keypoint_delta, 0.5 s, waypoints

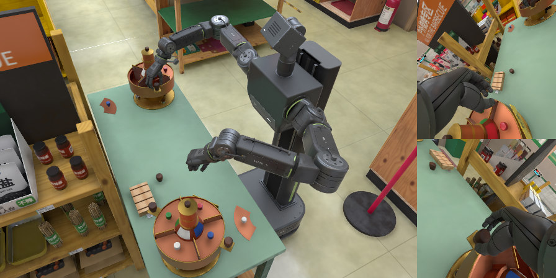R -253 981 1267, 2 100 -3, -76 -1 -65, 37, tips 13 14 105, 20 64 106, 5 64 105, -9 34 55, -18 33 50. L -24 857 653, 0 100 0, 94 0 -35, 10, tips 12 -28 104, 20 -51 105, 6 -51 105, -9 -34 56, -19 -34 49. Base. Camera 1170, 1 74 68, 100 -1 0

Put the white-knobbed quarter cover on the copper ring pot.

R499466483503501503496501497t500500500i500500500m500500500r500500499l500500500 L525530495516500487485500513t500510500i500490500m500490500r500500499l500500499 B500500500
